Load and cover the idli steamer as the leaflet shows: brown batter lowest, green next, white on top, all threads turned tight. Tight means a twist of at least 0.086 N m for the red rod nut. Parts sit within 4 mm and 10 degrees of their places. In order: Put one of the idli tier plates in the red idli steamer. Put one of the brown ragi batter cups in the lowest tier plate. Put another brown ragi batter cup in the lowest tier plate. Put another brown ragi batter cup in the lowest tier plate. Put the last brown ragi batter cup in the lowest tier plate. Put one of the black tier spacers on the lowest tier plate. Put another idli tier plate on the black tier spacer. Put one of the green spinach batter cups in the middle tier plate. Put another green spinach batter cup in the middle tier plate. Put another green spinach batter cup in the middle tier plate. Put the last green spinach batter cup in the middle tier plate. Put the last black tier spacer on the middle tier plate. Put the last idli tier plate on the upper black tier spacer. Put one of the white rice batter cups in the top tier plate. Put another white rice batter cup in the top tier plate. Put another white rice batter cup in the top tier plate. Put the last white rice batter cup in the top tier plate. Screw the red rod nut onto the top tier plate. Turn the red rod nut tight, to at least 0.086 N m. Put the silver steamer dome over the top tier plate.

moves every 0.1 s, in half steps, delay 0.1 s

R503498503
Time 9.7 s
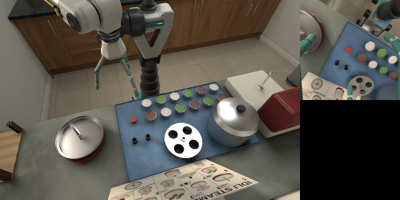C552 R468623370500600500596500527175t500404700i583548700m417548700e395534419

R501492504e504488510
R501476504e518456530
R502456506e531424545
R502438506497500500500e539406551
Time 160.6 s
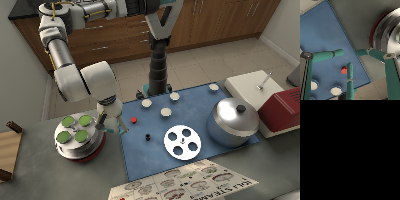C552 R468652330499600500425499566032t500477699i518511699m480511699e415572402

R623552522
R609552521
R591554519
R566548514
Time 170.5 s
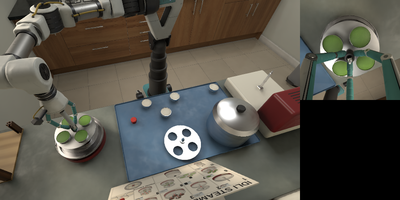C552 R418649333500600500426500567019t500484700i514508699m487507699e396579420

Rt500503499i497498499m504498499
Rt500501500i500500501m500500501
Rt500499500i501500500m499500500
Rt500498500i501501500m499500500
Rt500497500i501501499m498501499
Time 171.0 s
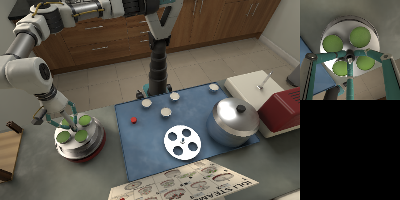C552 R418649333500600500426500567021t500483700i515509700m486508700e396579420

Rt500497500i502501500m498501500
Rt500494500i506503500m494504500
Ri505503500
Ri503502500
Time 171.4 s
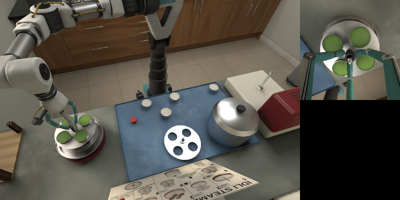C552 R418649333500600500426500567028t500478700i518510699m483510700e396579420

hold
R501490504
R501480504
R501462504
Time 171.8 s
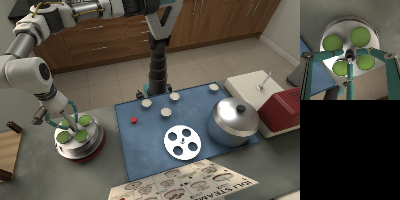C552 R418648333500600500426500567036t500475700i521512699m479512700e396579420

R503442503
R503434503e509480492
R503438503e509480492
R501456504e508484493
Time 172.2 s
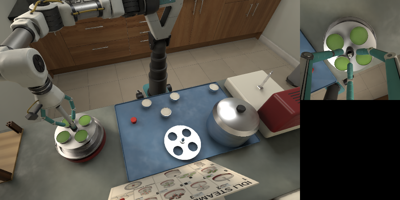C552 R419640333500600500426500567036t500475700i521512699m479512700e396577420

R501474504
hold
hold
hold
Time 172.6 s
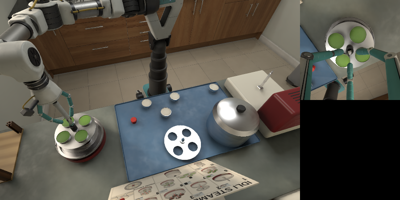C552 R418636333500600500426500567036t500475700i521512699m479512700e397575420

hold
Rt500497500i503502501m497502500
Rt500479504i518511505m482510504
Rt500456505i540523505m460523505
Rt500441500i552530500m448530500
Rt500454495i543525495m457525495
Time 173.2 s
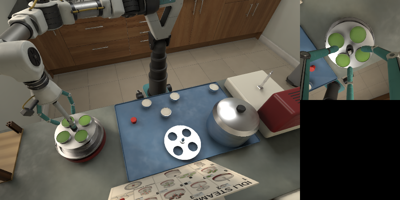C552 R418636333500600500426500567082t500451705i541524705m459524705e397575420

Rt500474494
hold
Ri502501499m498501499
Rt500499500
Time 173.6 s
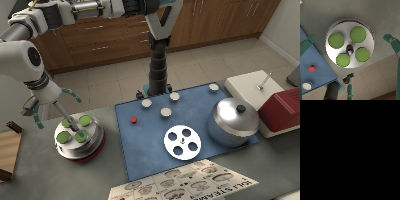C552 R418636333500600500426500567175t500404699i583548700m417548700e397575420

R507492502t500507501i495497500m505497500
R515486502t500513501i490494500m510494500
R538484501t500512500i490494500m510494500
R568488502t500510499i491495499m510494499
R598498502t500511500i491495500m510494500
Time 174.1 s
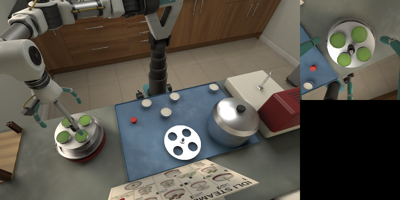C552 R420635333500600500426500567157t500416700i574543700m426543700e397574419

R623510501t500512500i490494500m510494500
R636520501t500512500i490494500m511494500e543484457
R644526501t500511500i490494500m510494500
R646530500t500512500i490494500m510494500
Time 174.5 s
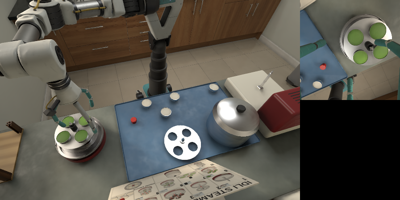C552 R437636332499600500426500567128t500430700i562536700m439535699e402572414

R647532501t500512500i490494500m511494500
R646534500t500512500i490494500m511494500
R646536500500498497500t500512500i490494500m511494500
R644538501t500512499i490494500m510494499e573498447
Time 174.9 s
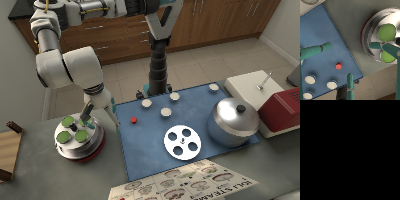C552 R460642332499600500426499567097t500446700i549528700m453527699e411570406

R644538501t500512488i490494495m510494489e581494447
R644538501t500512477i490494485m510494479
R644538501t500512471i490494475m510494471
R644540501t500511481i490495474m509495480
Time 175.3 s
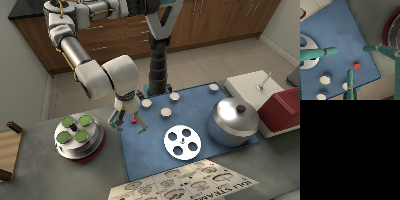C552 R483648331500600500425499566062t500463687i534520693m468518688e424568397

R643542500t500504492i491495484m503498490
R642548501t500502499i497499494m502499498
R640552502t500503500i498499499m503498500
R637558502t500503499i498498499m503498499
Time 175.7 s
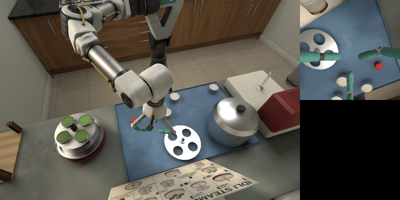C552 R505655330500600501425499566042t500473668i523513668m476514668e440570390

R633566500t500505497i494496497m505497497
R620574501t500501500i499499500m501500500
R599580501t500499501e593546482
R574574502
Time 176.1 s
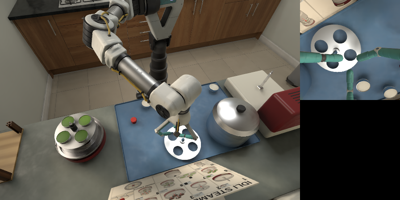C552 R527665330500600501425499566032t500477666i519511666m480511666e458576384

R545562503
R524544503
hold
hold
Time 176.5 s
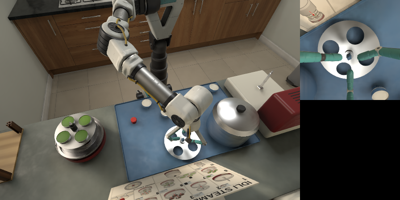C552 R536676330500600501425499566036t500476668i521512668m479512668e467581383

hold
hold
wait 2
R500498503
hold
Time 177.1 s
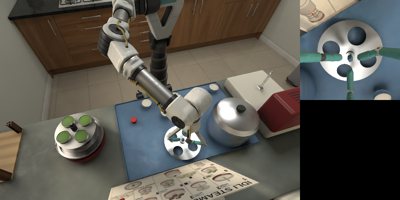C552 R536678330500600500425500566036t500476668i521512668m479512668e467582383

hold
R500508503
R500518503
R500532503
R500540503t500503500i498499500m502499500
R500540503t500503499i497498499m503498499
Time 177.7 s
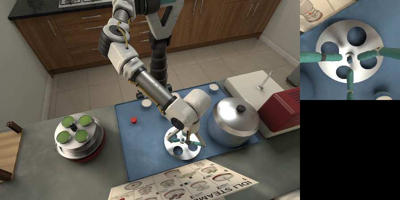C552 R536681330500600500425500566036t500476668i521512668m479512668e468584382

R500532503t500502500i498499500m501499500
R501520502
hold
hold
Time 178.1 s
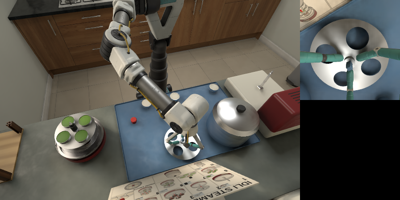C552 R536686330500600500425500566031t500478667i519511668m481511667e468587382

Rt500502500i497499500m502499500
Rt500504501i495498500m504497500
Rt500504501
Rt500504501i496497500m504498500
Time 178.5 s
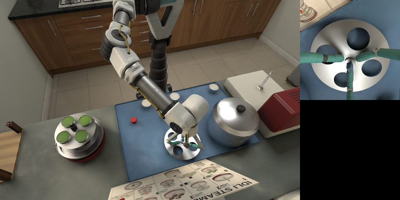C552 R536687329500600500425500566026t500481667i516510667m483510667e469587382

Rt500505500i496497500m500501500
Rt500501500i498499499m502499499
Rt500504497i494497496m507496496
Rt500507495i490494493m512493493
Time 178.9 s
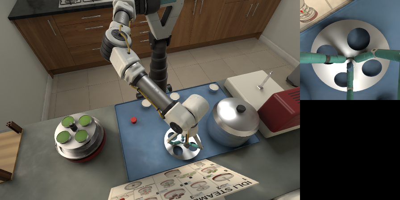C552 R536686329500600500425500566021t500485667i514508668m484510668e469587382

Rt500509495i489493493m512493493
Rt500508496i489494494
Rm511493494
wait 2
R501486504
R501472504
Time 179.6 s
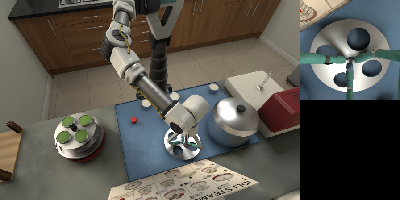C552 R536687329500600500425500566019t500485666i513508667m485508667e469587382

R501454504
R501440504
R498434504
R493430504500502500500
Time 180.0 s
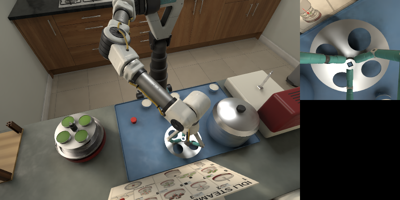C552 R536681329500600500425500566019t500485666i513508667m485508667e468584382

R474422504498504501500
R450412504
R420412503500506500500
R395416504500506500500
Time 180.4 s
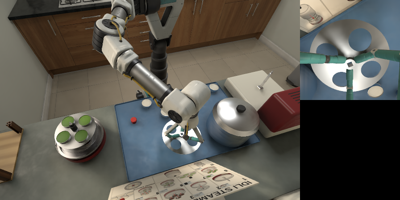C552 R531669330500600499426500568019t500485666i513508667m485508667e463578383

R378426506501506502500e396460527
R369434506501506502500
R365442507501506502500
R361450508501506502500
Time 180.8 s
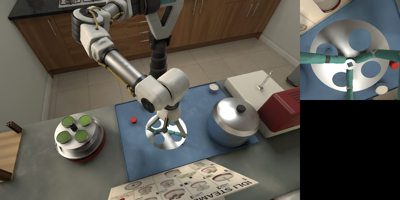C552 R512657330500600499429500570019t500485666i513508667m485508667e447571387

R361454508500506500500
R358458508500506500500
R358460508500506500500
R358462508
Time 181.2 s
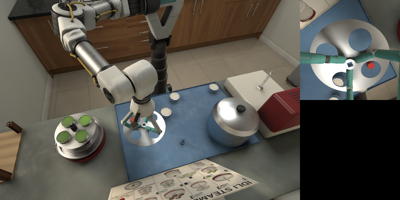C552 R490651331500600499431501572019t500485666i513508667m485508667e429569394

R359464506501504502500e420502551
R358464508501506502500
R358466508501506502500t500507497m512495494
R358466508501506502500
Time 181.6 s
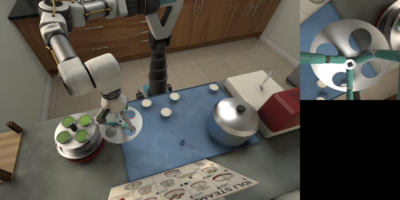C552 R467645331500600500433501574019t500485666i513508667m485508667e415570403

R356468506501506502500
R356472506501506502500
R355476507500506500500
R356484509500506500500
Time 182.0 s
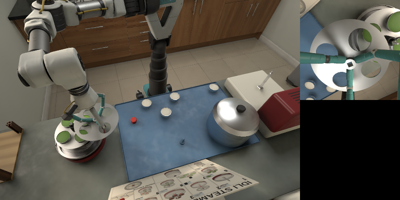C552 R444641332500600500435500576019t500485666i513508667m485508667e405572411

R366496508498506501500e462516539
R385508508500506503500
R417518506
R449522505
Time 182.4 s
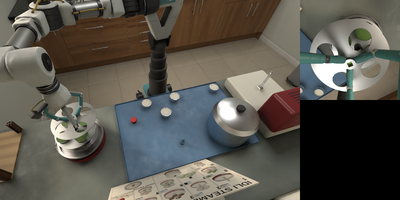C552 R423641332501600500438500578019t500485666i513508667m485508667e398575418

R474518504
hold
hold
hold
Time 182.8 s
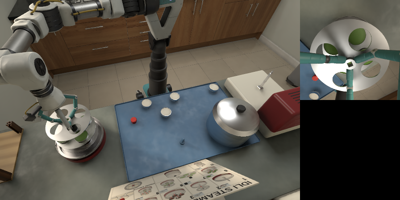C552 R418644333500600500438500579019t500485666i513508667m485508667e396577420

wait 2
R501496504500502500500
R503496503500498500500i489493493m512495494
R503498503500494500500
R503500503500490500500
R501502502500488500500
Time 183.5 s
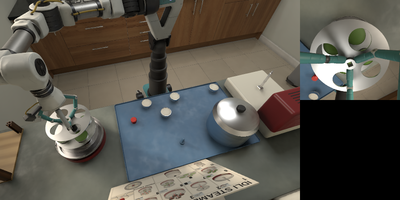C552 R418644333500600500438500578019t500485666i513508667m485508667e396577420

R501504502500490500500
R503506503
R503508503
R503510503
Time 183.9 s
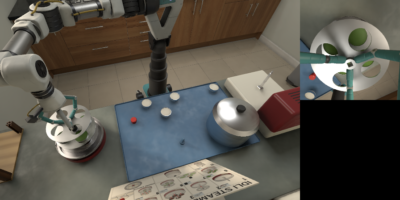C552 R418646332500600500434500575019t500485666i513508667m485508667e396577420

R503510503
R503510503
R501510504
R501512504
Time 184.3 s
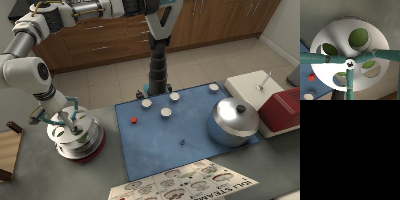C552 R418648332500600500433500574019t500485666i513508667m485508667e396578419

R501512504
R501512504
R501512504
R501510504
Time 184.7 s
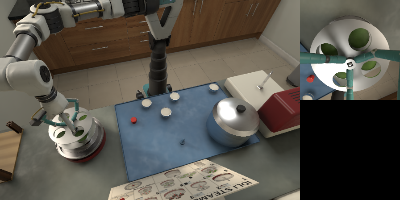C552 R418650332500600500433500574019t500485666i513508667m485508667e396578420

R501508504
hold
hold
Rt500506498m513496494
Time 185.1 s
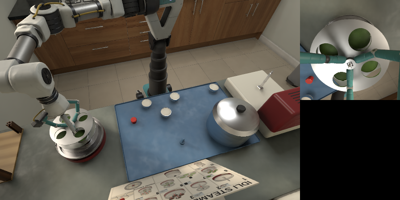C552 R418652332500600500433500574019t500485666i513508667m485508667e396579420

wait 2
Rt500503499i494497497m506498497
Rt500500499i499500500m500499500
Rt500499500i501500500m499500500
Rt500498500i502501500m499501500
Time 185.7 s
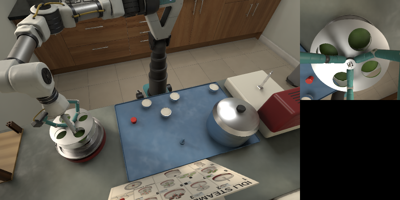C552 R418652333500600500433500575020t500484666i514509667m485508667e396579420

Rt500498500i502501500m498501500
Rt500497500i502502500m498501500
R501498502t500493501i507504500m494503500
Rt500492501i508504500m494504500
Rt500492502i507503501m494504501
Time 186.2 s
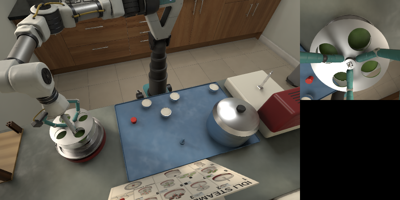C552 R418652333500600500433500575031t500479666i519512667m480511667e396579420

Rt500494502i501500501m498502501
R503494503t500498502m501500501
R501486504t500503499i496497498m505497498
R503472503t500508497i492495496m509495496
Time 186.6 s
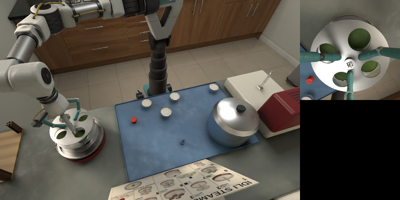C552 R418652332500600500433500575039t500474668i522513668m478513668e396579420

R503452503t500512494i488493494m512493494
R503436503t500498502i503502502m497502502
R501426504m493504504
R501432504i508505504
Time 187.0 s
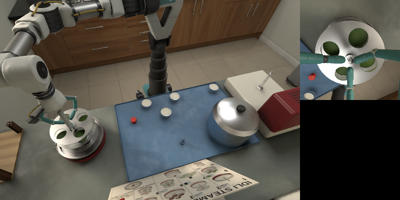C552 R418645332500600500433500575026t500480666i516509665m484509665e396578420

R501444504
R503460503500500500500
hold
hold
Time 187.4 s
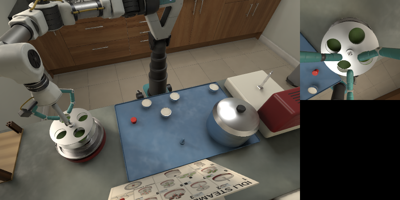C552 R418637332500600500433500575036t500476668i521512667m479512667e397575419

hold
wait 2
Rt500497504i502501504m497501504
Rt500481518i515509518m485509518
Rt500456529i537522530m463522530
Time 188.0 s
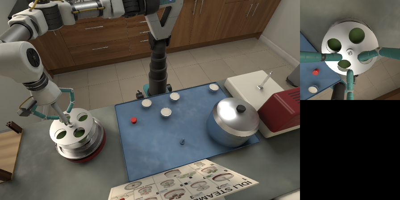C552 R418636332500600500433500575038t500475669i522512668m478512669e397575419

Rt500442525i546527526m454527526
Rt500454512i538522513m462522513
Rt500477502
Rt500491499i512507499m488507499
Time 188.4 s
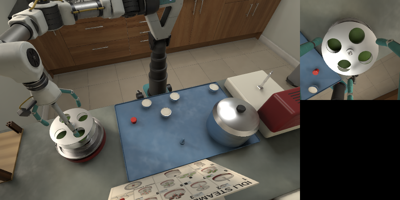C552 R418636332500600500433500575156t500412700i571541700m429542701e397575419

hold
hold
R505486506500496500500t500506500i495497500m505497500
R513474512500494500500t500512500i490494500m510494500
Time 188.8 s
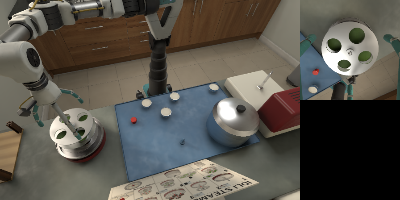C552 R418636332500600500433500575175t500404699i583548700m417548700e397575419

R537468527500488500500t500512500i490494500m509494500e497488508
R559470544500482500500t500511500i491494500m509495500
R585484561500476500500t500512500i491494500m509495500
R603498575500474500500t500512500i491495500m509495500
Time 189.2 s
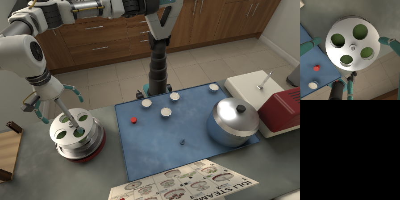C552 R423633335500600500429500571151t500418700i571541700m429541700e396574420

R614512581500474500500t500511500i491495500m509495500
R618522583502474499500t500512500i490495500m509495500
R619530584502474499500t500512500i491495500m509495500
R619532584502474499500t500512500i490494500m509494500
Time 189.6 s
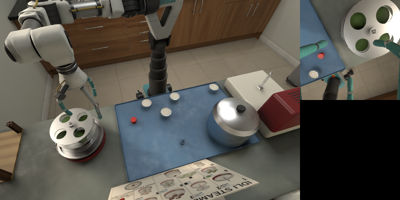C552 R439634347499600499420500560122t500434700i559534700m441535700e394575423

R618536586502476499500t500512500i490494500m509494500e505502493
R616536584502476499500t500512500i490494500m509494500e509494489
R616540584502476499500t500512500i490494500m510495500
R618542583500476497500t500511500i490494500m510495500
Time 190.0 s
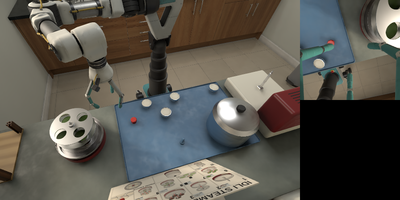C552 R458640359499600500413499549092t500451700i546527700m452527700e395576421

R615546580500476497500t500505500i491495500m510494500
R612552580502476499500t500503500i496497500m504497500
R608562578502474499500i497498500m505497500e538490459
R601570573502474499500t500505499i495497499m505497499e546490455
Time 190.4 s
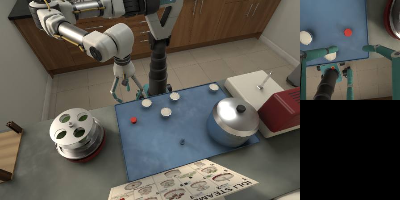C552 R476647372499600499407500536069t500460700i535520700m463521700e400574416

R587578562500474497500t500501500i498499500m502499500
R568580550500476497500t500499500
R543570534500482497500m499501500
R524554521502486499500i501501500
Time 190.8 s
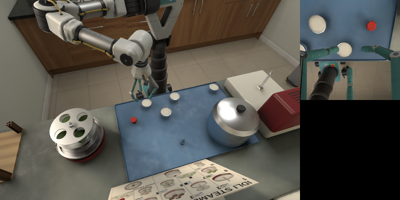C552 R491659381500600500403500523064t500462699i533519700m466519700e408572408

R509534511
R505516506
hold
hold
